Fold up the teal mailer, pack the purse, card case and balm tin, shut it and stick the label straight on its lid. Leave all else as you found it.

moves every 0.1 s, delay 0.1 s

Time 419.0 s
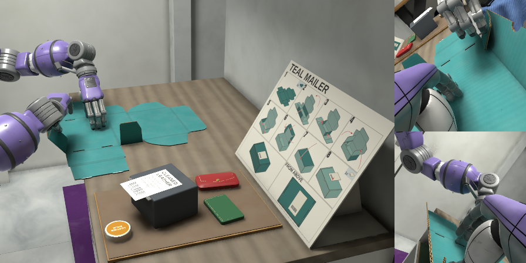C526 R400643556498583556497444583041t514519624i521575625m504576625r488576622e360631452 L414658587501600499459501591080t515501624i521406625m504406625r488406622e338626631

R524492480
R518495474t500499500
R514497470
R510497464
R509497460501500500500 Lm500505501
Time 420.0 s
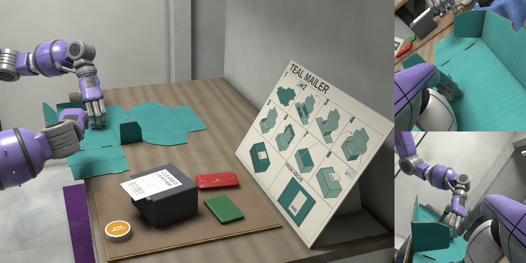C526 R418641519497579561496439579042t515518624i521575625m504576625r488576622e357624443 L414658587501600499459501591079t515500625i521406625m504406625r488406622e338626631

R512534467504499500500 L498509502t500494501i500504501
R506537484503499501500 Lt501489501i500507501m500504500
R501535502502500501500 Li500504500
R496522519501500501500 Li500504500
R491504528 Lt501490500i500504500
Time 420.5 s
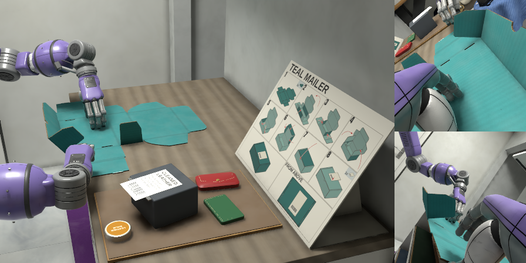C526 R423658506496574567495433574042t515518624i521575625m504576625r488576622e359628448 L414658587501600500459501591077t515499625i521409626m504406625r488406622e338626631

R493482524500499500500e496499495 Lt501492500i500502500
R497465516e502491490 Lt501494500i500501500m500503500
R501457514500498500500 Lt501495500i500499500m500502500
R502457518500498500500 Lt501497500
R502460525500498500500 Lt500498500i500498500
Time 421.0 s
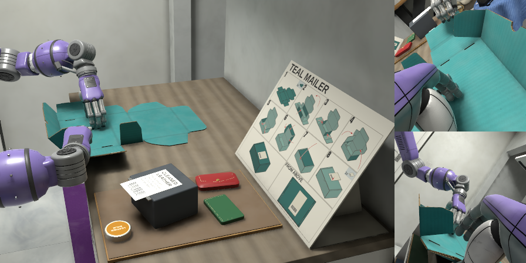C526 R420649516494574567494433574043t515518624i521575625m504576625r488576622e359627447 L414658587501600500459501591076t515499625i521410626m504406625r488406622e338626631

R502463531501497500500
R500469536501496500500 Lt500499500i500498500m500501500
R498475541500496500500t500502500
R494485542500497500500t500503500e515500518 Lt501500501i500497500m500501501
R491493542501497500500e511503517
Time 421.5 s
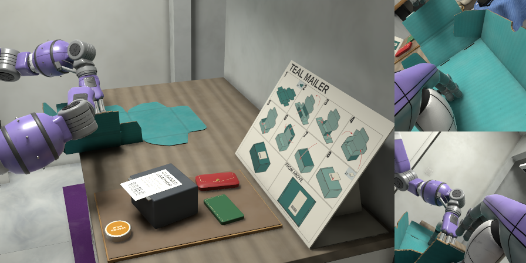C526 R420628534490575566489433574044t515516624i521575625m504576625r488576622e368625453 L414658587501600499459501591076t514499624i521410626m504405625r488406622e338626631

R489497542501498500500
R489498541500498500500
R494498525 Lt501498500i500501500
R499500505 Lt501495500i500502500m500501500
R507502482499500500500 Li500503500
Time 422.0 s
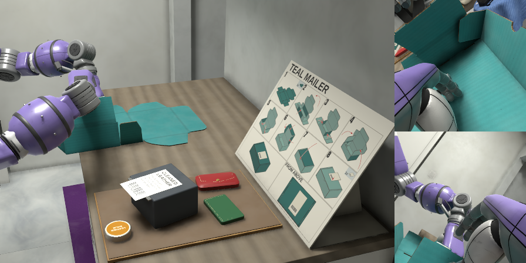C526 R415625554487575565486434573043t515518625i521575625m504576625r488576622e374627462 L414658587501600500459501591077t515499625i521407626m504406625r488406622e339626631

R514504465496500499500t500502500 Lt500496500i500501500
R516506458495500499500 Lt501497500
R516509457494500499500 Lt501498500i500500501
R516515460493500499500t500499500 Lt501499500m500501501
R516516462492500499500e500486487 Li500499500
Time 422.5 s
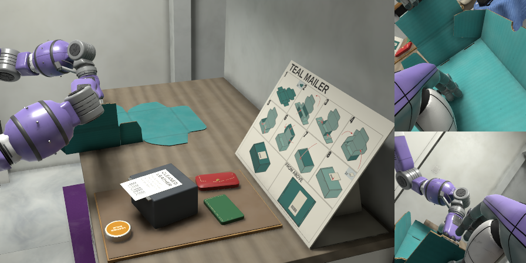C526 R421628537489579560485439578041t515520624i521575625m504576625r488576622e372623455 L414658587501600500459501591077t515499624i521408626m504406625r488406622e338626631

R516503464491500498500
R513488470490500498500t500499500 L499506500
R497482498489500498500 L499494501t500500501
R482482524489500498500 L499481501
R484489522493500498500 L499481500t500502500i500499500m501500500
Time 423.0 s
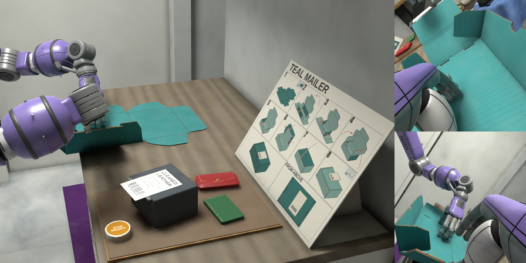C526 R426627522491588546484453587042t515518624i521575625m504576625r488576622e374614450 L414657587500600500459500591077t515499624i521407626m504406625r488406622e338626631

R493496508 L499492500m500499500
hold
hold
R495504513496506501500t500497500i500503500m500502500r500503500 L504499512495498496500t500498500i500502500m500503500r500503500
R490507526491512501500t500492500i500508500m500508500r500508500 L507498523489495492500t500492500i500507500m500509500r500508500
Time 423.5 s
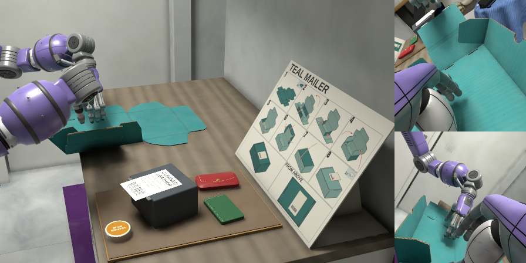C526 R422624527493591540483459590042t515518624i521575625m504576625r488576622e375613450 L414653587500600500459500591080t515501624i521406626m504406625r488406622e339624632

R487508530489515501500t500487500i500513500m500513500r500513500 L507498528487493491500t500489500i500511500m500512500r500512500
R487508530489515501500t500484500i500515500m500515500r500515500 L507498528487493491500t500489500i500511500m500512500r500512500
R488508530489515501500 L507498528487493491500t500489500i500511500m500510500r500510500
R488508530490515501500 L508498527488494491500t500497500i500504500m500505500r500505500
R488508529490514500500 L508498527488494492500t500497500i500504500m500503500r500503500
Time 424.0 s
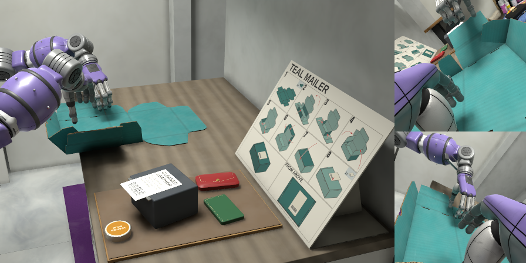C526 R416629542498598522509478597076t515501625i521593626m504592625r488593622e377613452 L418651601517596478451528583051t515487625i521420626m504421625r488421622e330628636

R488509530489514500500 L507499528487493491500t500497500
R488510530489515501500 L507499527487493491500t500500499
R489515528490514501500 L507499527488493491500t500494499i500504499m500502499
R493529518494510500500 L508498527488493491500t500498500i500500499m500501500
R497543508498505500500 L507501526488494492500i500499500
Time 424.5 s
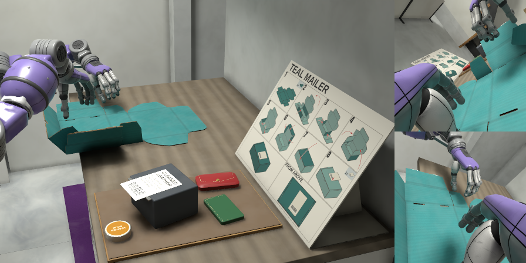C526 R411634556500600504533496594080t515499624i521594626m504594625r488594622e385615467 L423649613534585460449552568045t515484624i521424626m504424625r488423622e326631635

R498548502 L506510522490495493500m500499500
R499546500e488515495 L504518519492495494500
R500534500 L502514511
R500522499500500498500 L500505504499499499500
R499510499502500493500
